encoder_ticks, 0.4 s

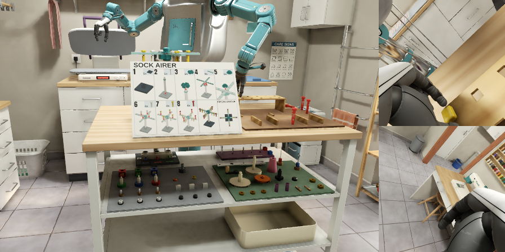R joints -15 64 30 128 61 -77 23, 377 -421 1235, 5 0 -100, 100 0 5, 27, tips 15 18 124, 15 76 125, 6 44 75. L joints 40 75 -80 78 114 -76 -142, 227 469 978, 1 0 -100, 67 74 0, 17, tips 15 -24 125, 15 -69 125, 7 -43 74. Torso joints 536. Base. Camera 1550 1126 1208, -78 -57 -27, -59 80 2
1874,2782,2388,3502,2739,1173,2309,27,15,18,124,15,76,125,6,44,75,2503,2899,1139,2940,3343,1188,433,17,15,-24,125,15,-69,125,7,-43,74,536,0,0,2048

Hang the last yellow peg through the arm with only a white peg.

1874,2782,2388,3502,2739,1173,2310,27,15,17,124,15,76,125,6,44,75,2503,2898,1139,2939,3342,1189,433,10,15,-30,125,15,-65,125,7,-44,74,536,0,0,2048
